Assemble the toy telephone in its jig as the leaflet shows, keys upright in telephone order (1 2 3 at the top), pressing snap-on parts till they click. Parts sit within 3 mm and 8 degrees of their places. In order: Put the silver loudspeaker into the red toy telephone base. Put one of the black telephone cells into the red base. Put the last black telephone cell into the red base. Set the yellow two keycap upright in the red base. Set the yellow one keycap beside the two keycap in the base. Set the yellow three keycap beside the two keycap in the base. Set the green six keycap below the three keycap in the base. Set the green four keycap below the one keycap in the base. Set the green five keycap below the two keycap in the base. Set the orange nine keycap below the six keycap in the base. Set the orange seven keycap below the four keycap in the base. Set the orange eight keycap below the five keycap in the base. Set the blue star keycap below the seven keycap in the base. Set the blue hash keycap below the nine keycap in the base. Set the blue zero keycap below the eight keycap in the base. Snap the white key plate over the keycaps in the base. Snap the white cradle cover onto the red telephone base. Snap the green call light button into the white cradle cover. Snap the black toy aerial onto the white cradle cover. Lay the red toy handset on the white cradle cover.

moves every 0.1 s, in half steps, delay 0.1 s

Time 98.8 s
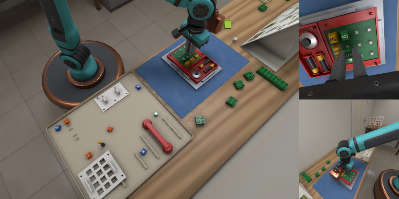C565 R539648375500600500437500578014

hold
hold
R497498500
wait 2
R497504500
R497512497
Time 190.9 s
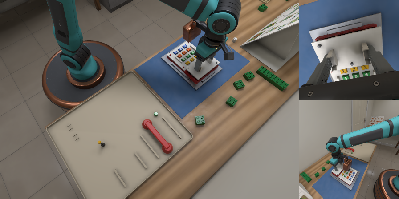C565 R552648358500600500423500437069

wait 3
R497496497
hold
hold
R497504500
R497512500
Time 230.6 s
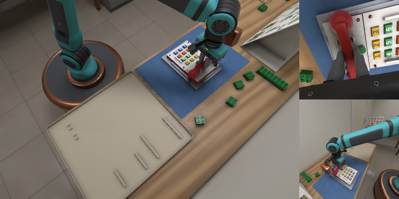C565 R552648358500600500436500577019

R497498500500500500507
hold
hold
R498486499
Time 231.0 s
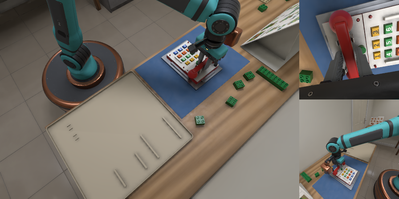C565 R552649358500600500436500577026

R498468499
R498440499
R497410500
R494382500
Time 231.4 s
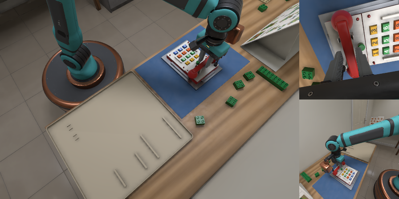C565 R552644358500600500436500577026

R489362501
R469364503
R443382502
R422416503500500500534
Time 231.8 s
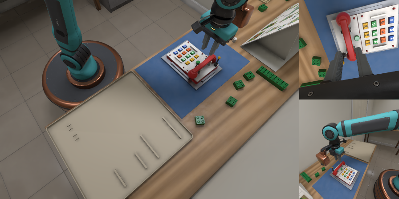C565 R550624358500600500436500577026

R412450502
R419476503
R435490503
R456496502
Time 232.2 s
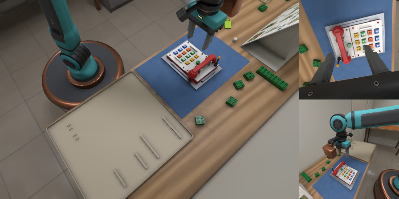C565 R538616358500600500436500577060

R473498501
hold
hold
hold
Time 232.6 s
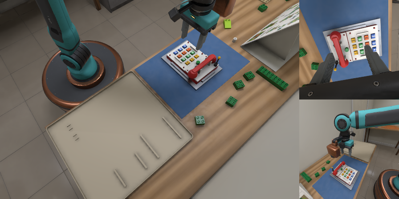C565 R534616359500600500436500577060

hold
hold
hold
hold
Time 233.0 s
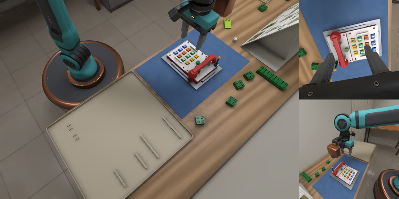C565 R534616359500600500436500577060

hold
hold
hold
hold
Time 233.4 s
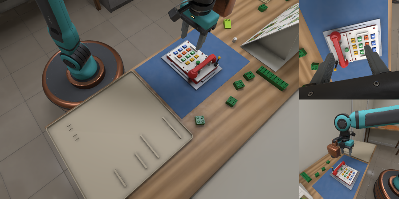C565 R534616359500600500436500577060

done
